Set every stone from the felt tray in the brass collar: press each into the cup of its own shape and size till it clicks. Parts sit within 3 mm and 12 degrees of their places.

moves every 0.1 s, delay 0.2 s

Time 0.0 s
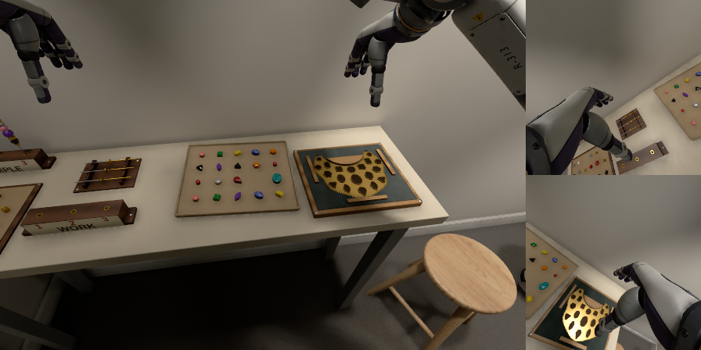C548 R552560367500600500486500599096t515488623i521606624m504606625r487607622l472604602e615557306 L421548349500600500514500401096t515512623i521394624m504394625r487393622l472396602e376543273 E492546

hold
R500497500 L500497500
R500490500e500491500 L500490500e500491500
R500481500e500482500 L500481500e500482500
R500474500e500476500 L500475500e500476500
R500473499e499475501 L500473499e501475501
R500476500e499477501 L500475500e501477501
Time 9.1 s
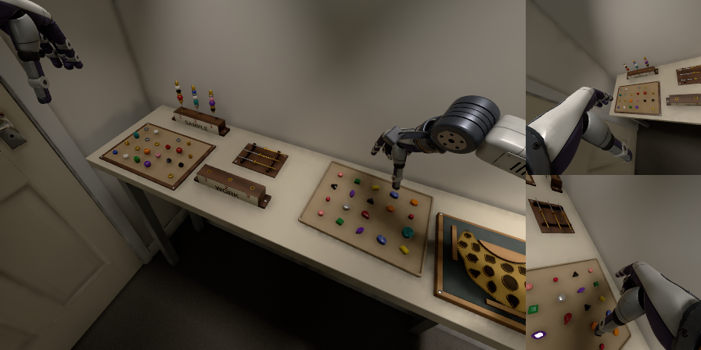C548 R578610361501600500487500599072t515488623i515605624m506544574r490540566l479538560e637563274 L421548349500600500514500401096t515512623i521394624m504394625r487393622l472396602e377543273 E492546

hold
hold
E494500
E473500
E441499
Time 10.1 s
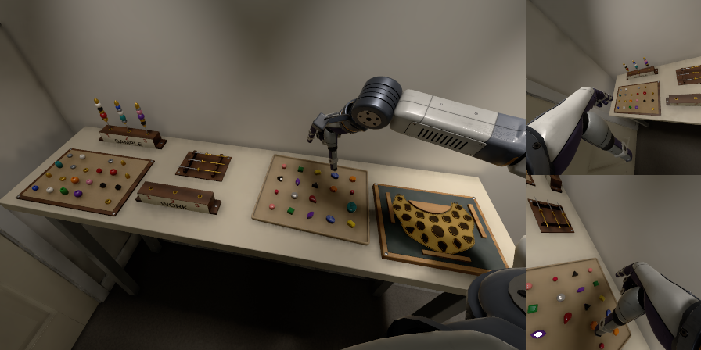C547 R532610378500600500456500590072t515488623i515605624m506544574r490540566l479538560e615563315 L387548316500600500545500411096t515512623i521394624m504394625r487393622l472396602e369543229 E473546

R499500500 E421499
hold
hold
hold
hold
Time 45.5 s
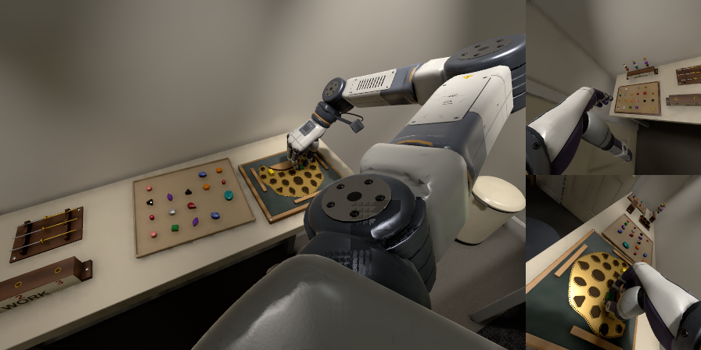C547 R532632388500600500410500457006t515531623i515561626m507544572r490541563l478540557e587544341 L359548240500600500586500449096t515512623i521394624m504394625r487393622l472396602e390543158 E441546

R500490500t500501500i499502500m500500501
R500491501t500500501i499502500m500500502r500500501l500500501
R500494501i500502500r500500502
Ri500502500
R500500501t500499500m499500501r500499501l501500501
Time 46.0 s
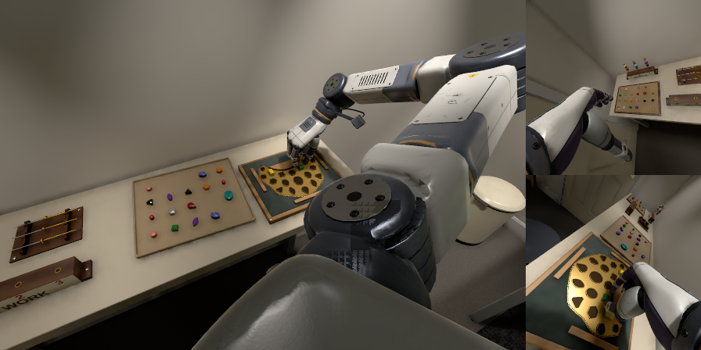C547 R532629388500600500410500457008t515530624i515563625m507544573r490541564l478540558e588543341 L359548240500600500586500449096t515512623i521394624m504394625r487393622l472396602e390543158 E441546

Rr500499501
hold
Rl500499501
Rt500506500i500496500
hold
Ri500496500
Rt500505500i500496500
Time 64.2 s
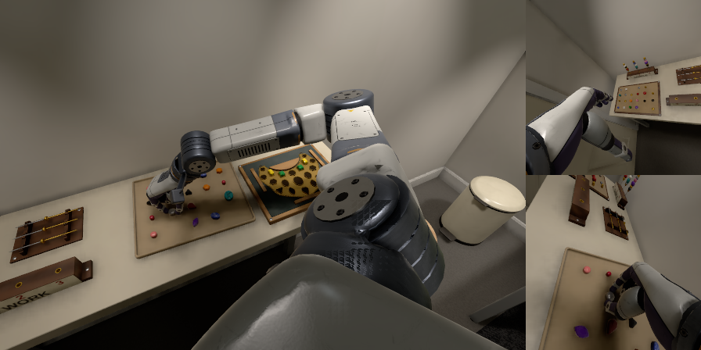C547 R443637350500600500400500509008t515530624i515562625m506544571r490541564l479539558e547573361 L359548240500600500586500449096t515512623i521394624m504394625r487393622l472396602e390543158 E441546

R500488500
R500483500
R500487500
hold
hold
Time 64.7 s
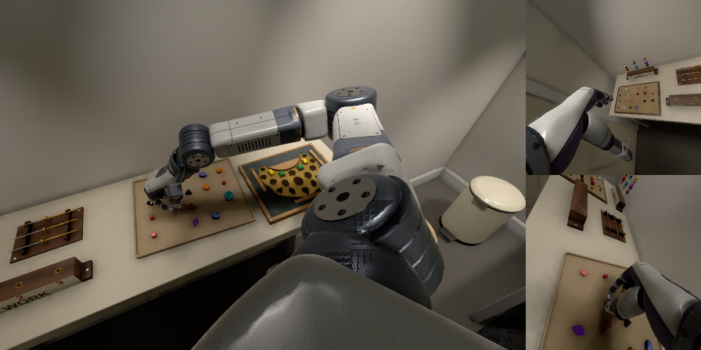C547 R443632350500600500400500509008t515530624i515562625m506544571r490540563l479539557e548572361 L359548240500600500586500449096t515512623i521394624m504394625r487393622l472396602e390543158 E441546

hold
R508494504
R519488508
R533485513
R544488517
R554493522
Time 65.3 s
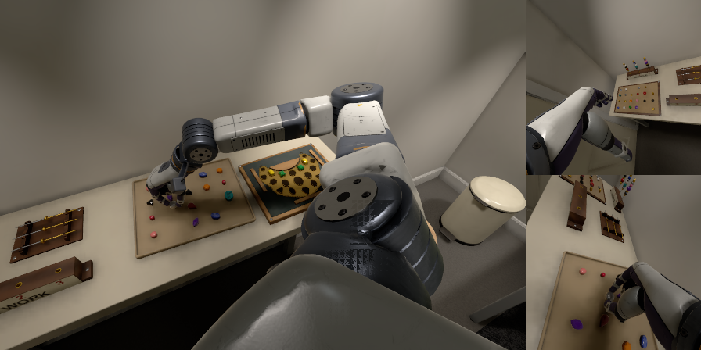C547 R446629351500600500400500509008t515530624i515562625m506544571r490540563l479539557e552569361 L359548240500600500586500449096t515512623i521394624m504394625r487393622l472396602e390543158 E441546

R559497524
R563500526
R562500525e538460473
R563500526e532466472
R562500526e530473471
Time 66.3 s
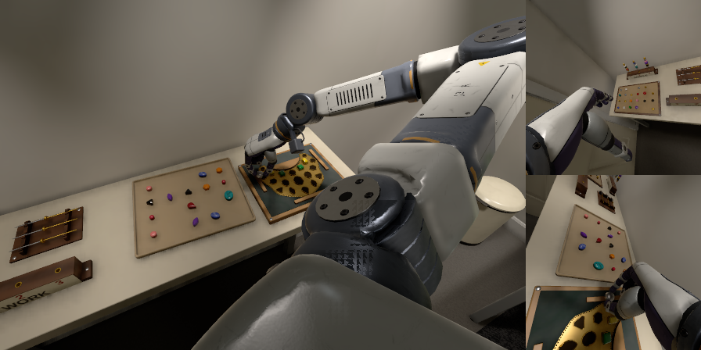C547 R504626375500600500400500509008t515530624i515562625m506544571r490540563l479539557e589537338 L359548240500600500586500449096t515512623i521394624m504394625r487393622l472396602e390543158 E441546

R530505512
R521506508
R514506506
R508505504
R504503502
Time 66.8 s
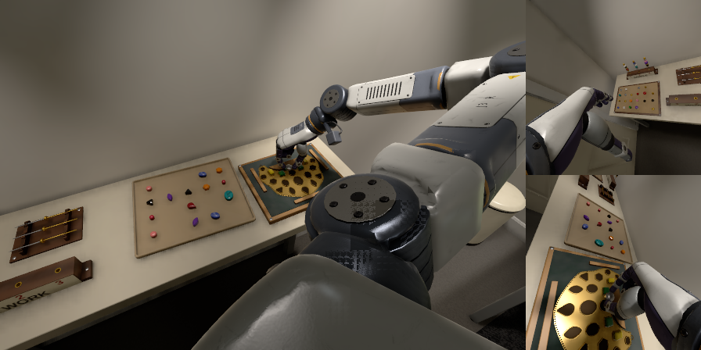C547 R523627382500600500400500509008t515530624i515562625m506544571r490540563l479539557e595540331 L359548240500600500586500449096t515512623i521394624m504394625r487393622l472396602e390543158 E441546

hold
hold
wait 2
R500501500
hold
R500500500
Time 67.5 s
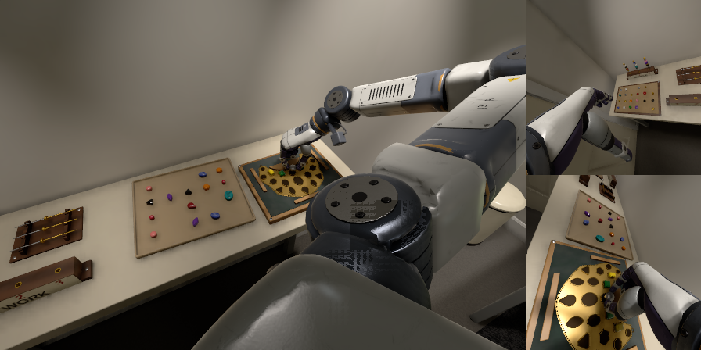C547 R525629384500600500400500509008t515530624i515562625m506544571r490540563l479539557e595540331 L359548240500600500586500449096t515512623i521394624m504394625r487393622l472396602e390543158 E441546

hold
hold
R500503500
R500506500
R500507500
R500507500
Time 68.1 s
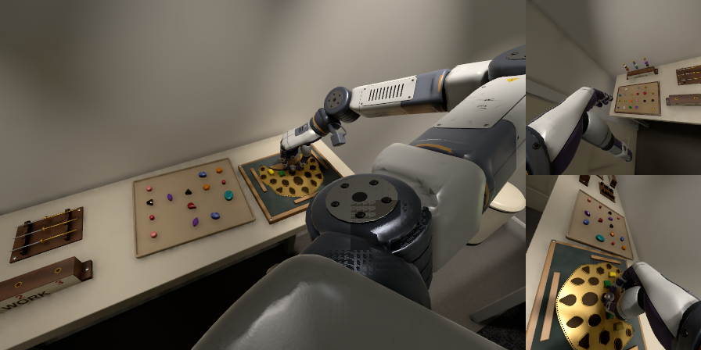C547 R525630384500600500400500509008t515530624i515562625m506544571r490540563l479539557e595541331 L359548240500600500586500449096t515512623i521394624m504394625r487393622l472396602e390543158 E441546

R500506500
R500505499
R500503500
hold
hold
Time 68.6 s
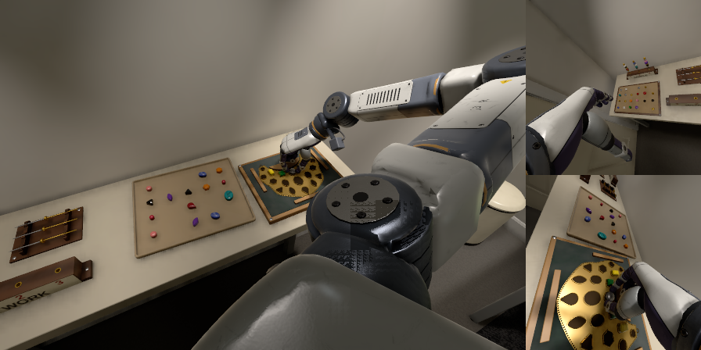C547 R525633383500600500400500509008t515530624i515562625m506544571r490540563l479539557e595542332 L359548240500600500586500449096t515512623i521394624m504394625r487393622l472396602e390543158 E441546

hold
R500500500t500501500i500499500
R500499500t499500500i500500501
Rt500498500i500502500
R500498500t500497500i500502500
R500494500i500502499
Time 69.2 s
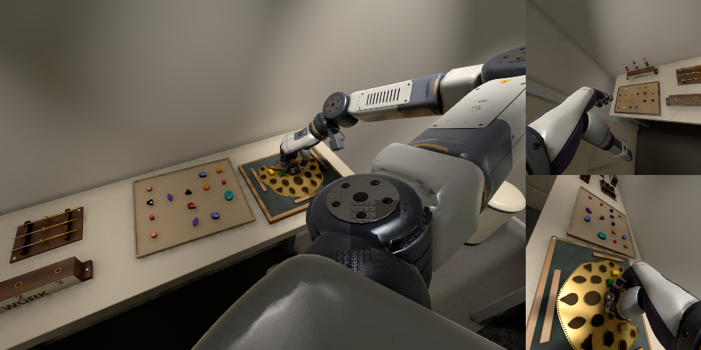C547 R525633384500600500400500509008t515530624i515562625m506544571r490540563l479539557e595542332 L359548240500600500586500449096t515512623i521394624m504394625r487393622l472396602e390543158 E441546

R500490500m500500501r500500501l500500501
R501491500i499502500m500500502r500500502
R500495500l500500502
Rm500500502r500500502
R500500501i500501500
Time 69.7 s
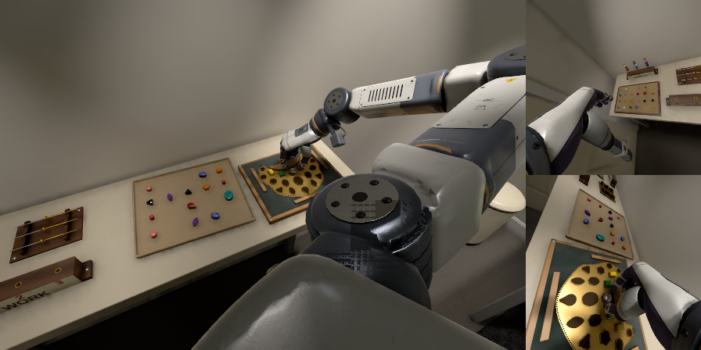C547 R525629384500600500400500509012t515527624i515565625m506544572r490540564l478539558e595541331 L359548240500600500586500449096t515512623i521394624m504394625r487393622l472396602e390543158 E441546

hold
hold
hold
Rt500506500i500496500
hold
Ri500496500
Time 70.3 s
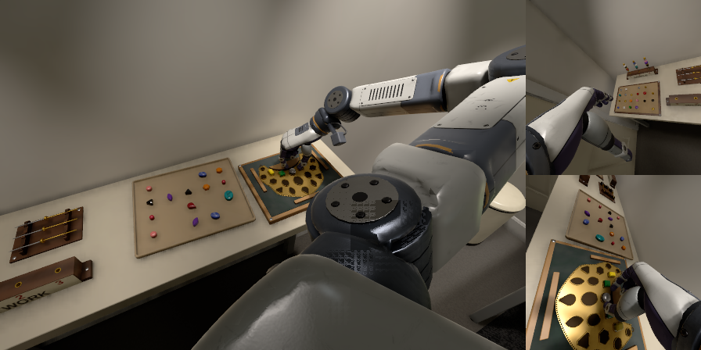C547 R525629384500600500400500509013t515527624i515566625m506544574r490540566l478539560e595541331 L359548240500600500586500449096t515512623i521394624m504394625r487393622l472396602e390543158 E441546

Rt500505500i500496500
Rt500504500i500496500
Rt500504500i500496500
Rt500505500i500495500
Rt500505500i500495500
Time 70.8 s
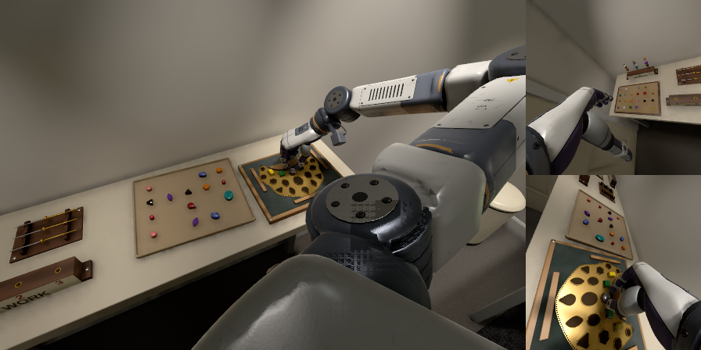C547 R525629384500600500400500509001t515535625i516560625m506544574r490540566l478539560e595541331 L359548240500600500586500449096t515512623i521394624m504394625r487393622l472396602e390543158 E441546

Rt500505500i501495500
Rt500504500i501495500
R500503500t500503499i500497499l501500500
R500508500t501508497i501492497m500500499r500500499l501500499
R500512500t501514495i502487495m500500497r500500497l501500497
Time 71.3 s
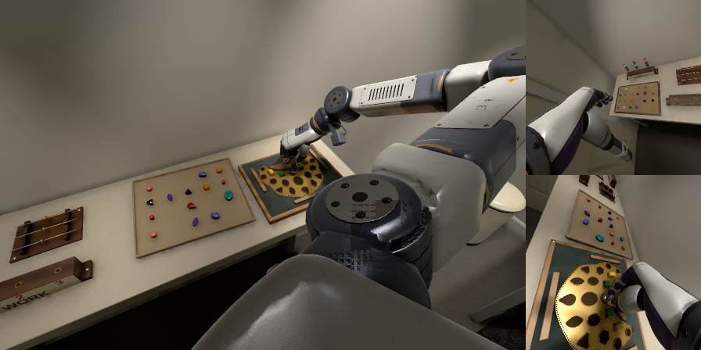C547 R525629384500600500400500509000t515541625i516554626m506544574r490540566l478539560e595541331 L359548240500600500586500449096t515512623i521394624m504394625r487393622l472396602e390543158 E441546

R500514500t501511497i502491497
R501516500t501509498i501493498m500500497r500500497l501500497
R501516500t501509497m500500497r500500497
Rm500500497r500501498l500501498
hold
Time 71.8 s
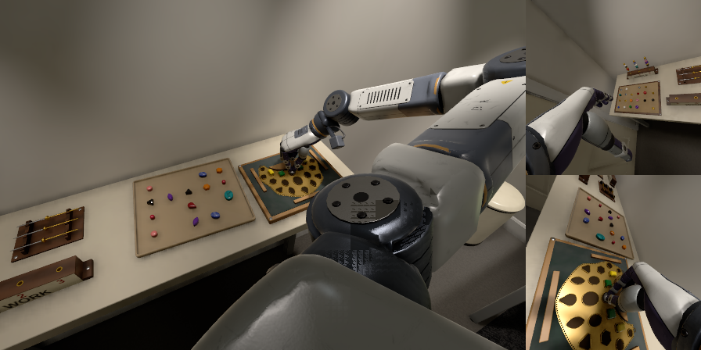C547 R525631385499600501400499509000t514541625i517552625m506544571r490540562l479539556e595542334 L359548241500600500586500449096t515512623i521394624m504394625r487393622l472396602e390543159 E441546

hold
R501506500
R500496499t501503499i500500499m500500501r500500501l500500501
R492490496499500500500t501490500i499511500m500500504r500500502l501499502
R482486490500501500500t501482500i499518500m500500506l500499504
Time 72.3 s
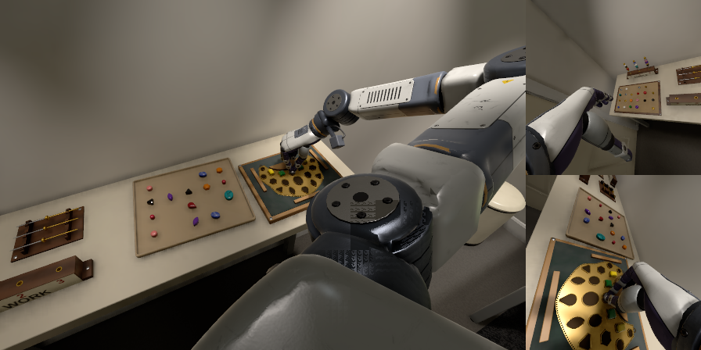C547 R525631384500600500400500509000t514541624i516552626m506544568r490541561l479540555e595542333 L359548240500600500586500449096t515512623i521394624m504394625r487393622l472396602e390543158 E441546

R470488482500503500500t500482500i499517500r500500502l500499504
R460493476500504500500r500500502l500500502
R450498472500504500500r500500502l501500501
R445500470500504500500r500500502
R448500470500504500500
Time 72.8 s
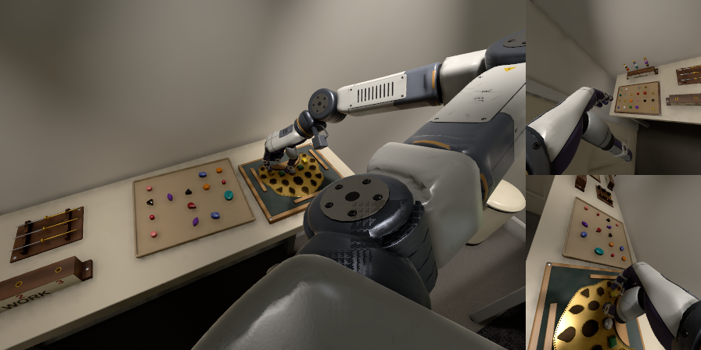C547 R512626376500600500401500513019t515523624i515571625m506544574r490541564l478539559e593537333 L359548240500600500586500449096t515512623i521394624m504394625r487393622l472396602e390543158 E441546

R453500472500504501500r500499501
R455500473500504501500
R452500472500504501500
R448500472500505500500
R444500470500506500500
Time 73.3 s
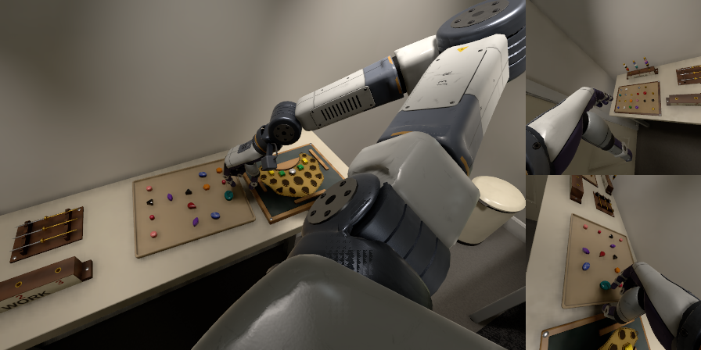C547 R487626362500600500402500519020t515522624i515571625m506544574r490540566l479539559e581534345 L359548240500600500586500449096t515512623i521394624m504394625r487393622l472396602e390543158 E441546

R442500469500506501500
R440500467501506501500
R441500467501505500500
R447503470500504500500
R454507474500504500500
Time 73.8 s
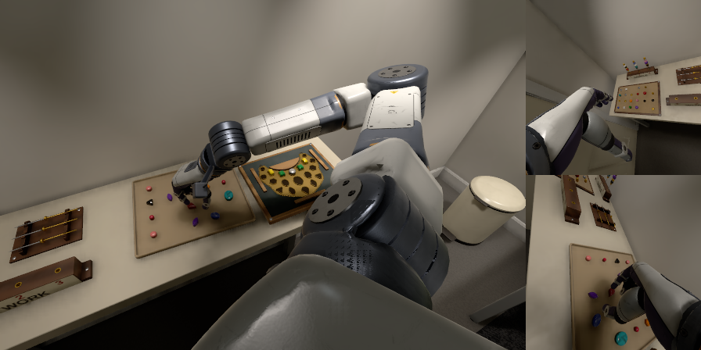C547 R458626346500600500404500528020t515522624i515571625m506544574r490540566l479539559e565560357 L359548240500600500586500449096t515512623i521394624m504394625r487393622l472396602e390543158 E441546

R463509479
R471510482500503500500
R480508488e475516498
R487507492e484508499
R493505497
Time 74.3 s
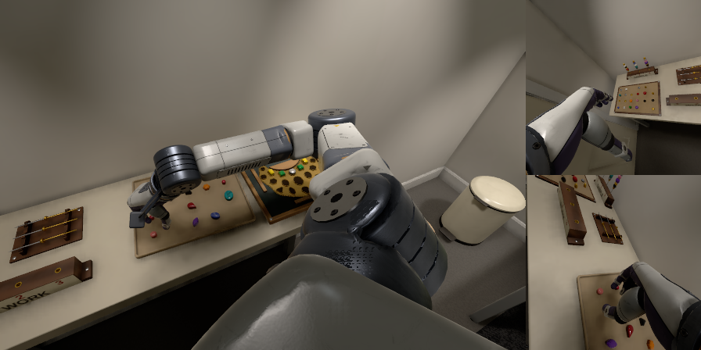C547 R439630334500600499406500534020t515522624i515571625m506544574r490540566l479539559e540583360 L359548240500600500586500449096t515512623i521394624m504394625r487393622l472396602e390543158 E441546

R496504498
hold
hold
hold
hold
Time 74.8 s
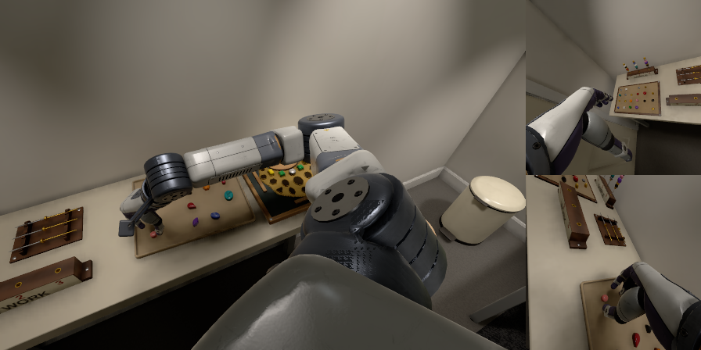C547 R436632333500600500406500534020t515522624i515571625m506544574r490540566l479539559e535585359 L359548240500600500586500449096t515512623i521394624m504394625r487393622l472396602e390543158 E441546

hold
R500508499t500511500i500489500
R500514499
R500515499t500503500i500498500
R500511500t500503499i500499499m500500499r500501499l500500499
R500506500t500501500i500498500m500499500r500501500l499500500
Ri500496500m500500499r500500499l500500499
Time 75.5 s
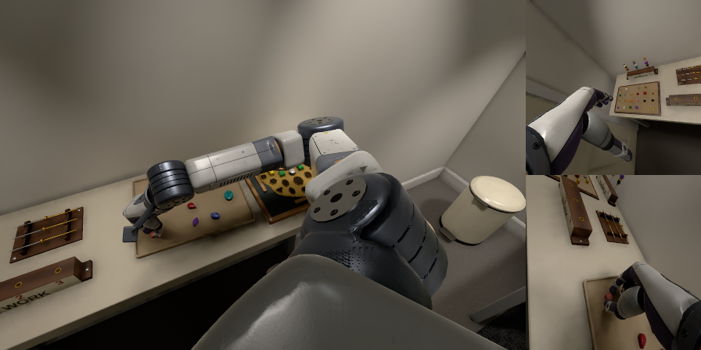C547 R436636333500600500406500534009t515530624i515564625m507544574r490540566l479539559e535587359 L359548240500600500586500449096t515512623i521394624m504394625r487393622l472396602e390543158 E441546

Rt500501500i500497500m500500498r500500499
Rt500501500i500497500r500500498l501500499
hold
Rt500502499m500500499l500501499
Rt500503499i500497499
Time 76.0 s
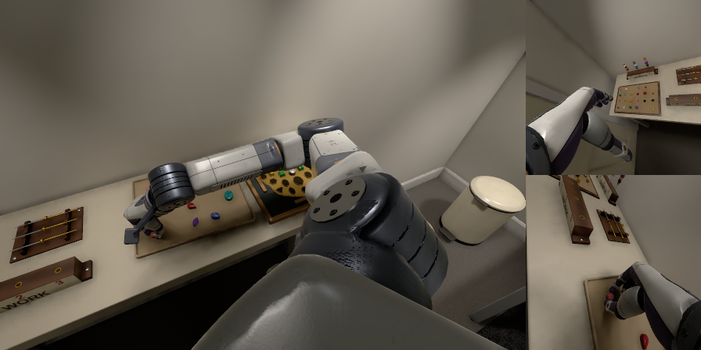C547 R436637333500600500406500534006t515532624i515561626m507544572r490541564l479539558e535588358 L359548240500600500586500449096t515512623i521394624m504394625r487393622l472396602e390543158 E441546

hold
hold
R500500500
R500497500
R500494500
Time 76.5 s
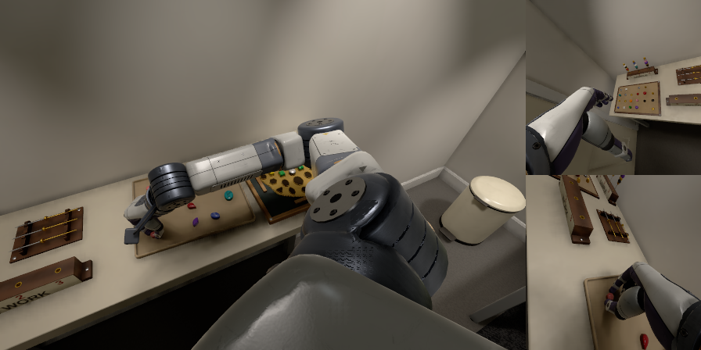C547 R436637333500600500406500534005t515532624i516560625m507544571r490541563l479540557e535588358 L359548240500600500586500449096t515512623i521394624m504394625r487393622l472396602e390543158 E441546

R500487500
R500483500
R500487500
R500495500
hold
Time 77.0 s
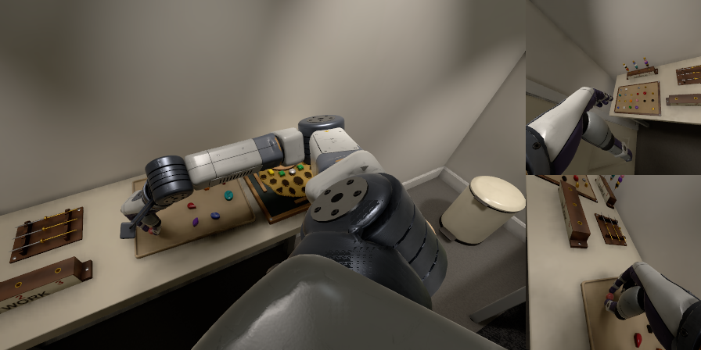C547 R436632333500600500406500534005t515532624i516560625m507544571r490541563l479540557e535586359 L359548240500600500586500449096t515512623i521394624m504394625r487393622l472396602e390543158 E441546

hold
hold
R507494504501502500500
R517488510501504500500
R529486518500506500500
R539488523499508500500
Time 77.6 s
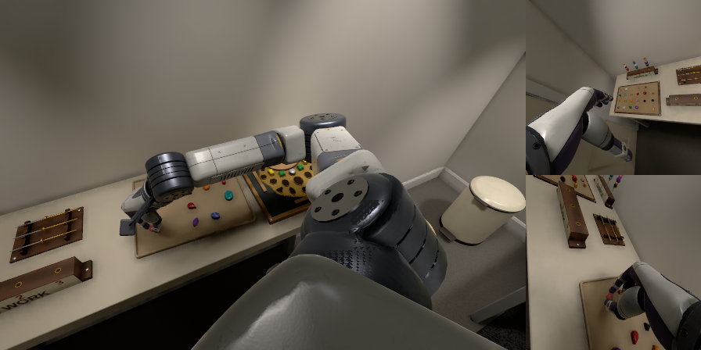C547 R438630334500600500406500535005t515532624i516560625m507544571r490541563l479540557e536585359 L359548240500600500586500449096t515512623i521394624m504394625r487393622l472396602e390543158 E441546

R548493528500510500500
R553497532500511500500
R556500534500512500500
R556500534500512500500
R556500533500512499500
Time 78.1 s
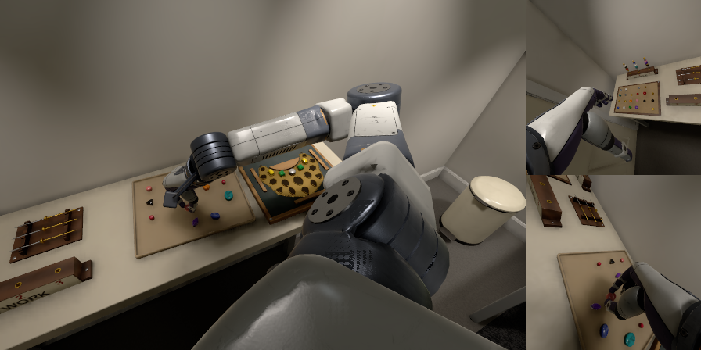C547 R459626347500600500413499550005t515532624i516560625m507544571r490541563l479540557e557569359 L359548240500600500586500449096t515512623i521394624m504394625r487393622l472396602e390543158 E441546

R556500534500512499500
R555500534500512500500e527448474
R555500534500512500500e525455472
R556500534500512500500e521462472
R556500534500512500500e516467474
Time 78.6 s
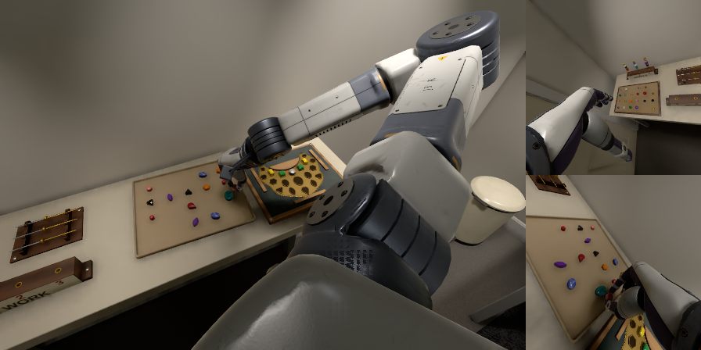C547 R487626364500600500426500567005t515532624i516560625m507544571r490541563l479540557e577539349 L359548240500600500586500449096t515512623i521394624m504394625r487393622l472396602e390543158 E441546

R557500535500512500500e515473475
R556500534500512499500
R556500534500512499500
R554500533500511500500
R550500530500511500500
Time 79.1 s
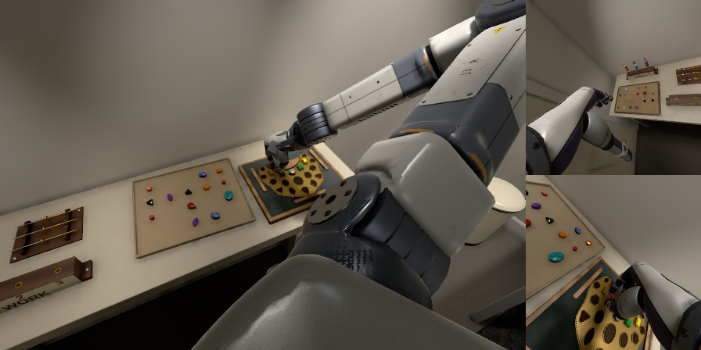C547 R515626381500600500441500581005t515532624i516560625m507544571r490541563l479540557e585523336 L359548240500600500586500449096t515512623i521394624m504394625r487393622l472396602e390543158 E441546

R544500527500510500500
R535502521500508499500
R527504517500505499500
R518506511500504500500
R512506507
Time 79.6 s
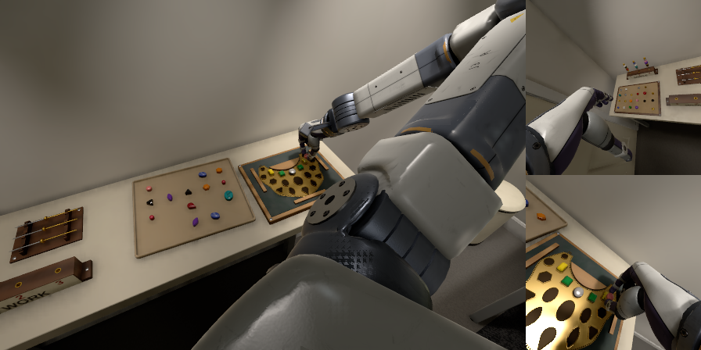C547 R538626394500600500455500589005t515532624i516560625m507544571r490541563l479540557e586518331 L359548240500600500586500449096t515512623i521394624m504394625r487393622l472396602e390543158 E441546

R507505504
R504504502
hold
hold
hold
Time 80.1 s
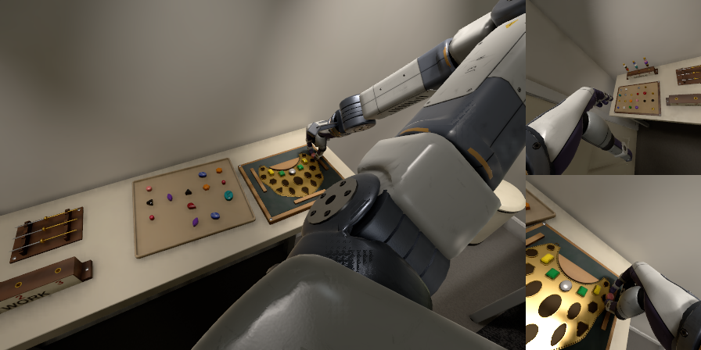C547 R543629397500600500458500591005t515532624i516560625m507544571r490541563l479540557e587520332 L359548240500600500586500449096t515512623i521394624m504394625r487393622l472396602e390543158 E441546

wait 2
R499503501
R499506501
R499507500
R500507500
R501506500
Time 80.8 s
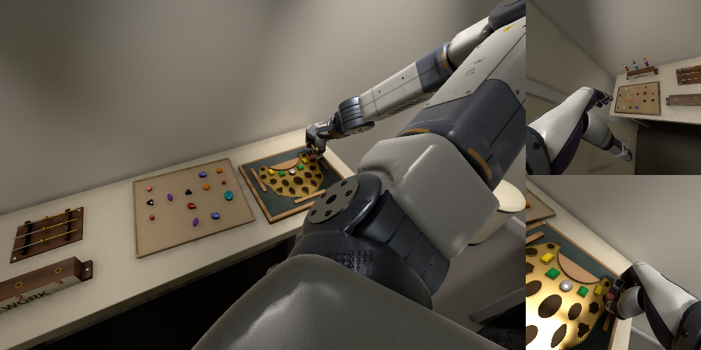C547 R542631397500600500457500590005t515532624i516560625m507544571r490541563l479540557e587521332 L359548240500600500586500449096t515512623i521394624m504394625r487393622l472396602e390543158 E441546

R501505500
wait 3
Rt500501500i500499500
R500500500t500499500i500499500
R500499500t500498500i500502500
R500498500t500498500i500502500
R500494500
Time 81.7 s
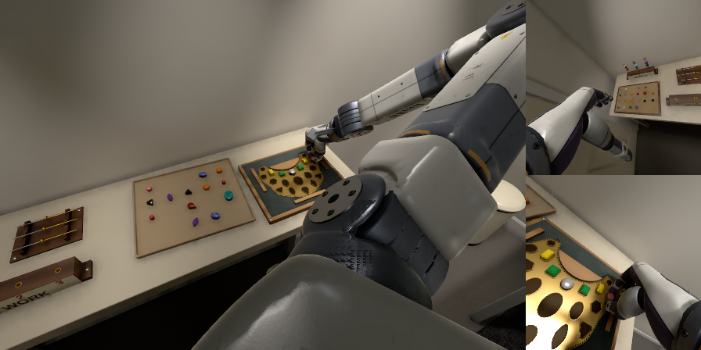C547 R542633397500600500457500590005t515532624i515560626m507544571r490541563l479540557e588524333 L359548240500600500586500449096t515512623i521394624m504394625r487393622l472396602e390543158 E441546

R500490500i499503500m500500501r500500501l500500501
R501491500m500500502r500500502
R501495500
R501498500i500501500m500500502l500500501
Rr500500501
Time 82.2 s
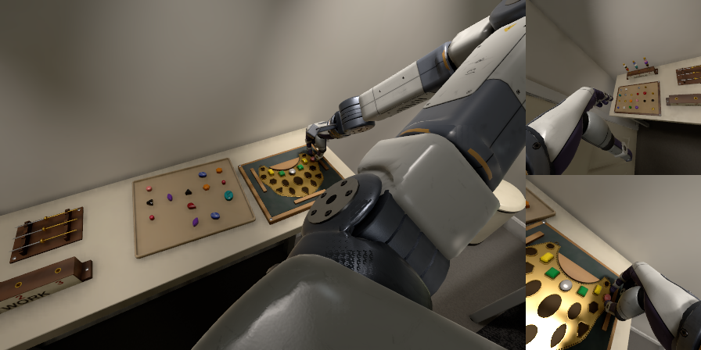C547 R543630397500600500457500591008t515530624i515563625m507544572r490541564l478540558e587521332 L359548240500600500586500449096t515512623i521394624m504394625r487393622l472396602e390543158 E441546

hold
Rl501499501
hold
Rt500504500i500495500
hold
Rt500504500i500495500
Rt500504500i501495500
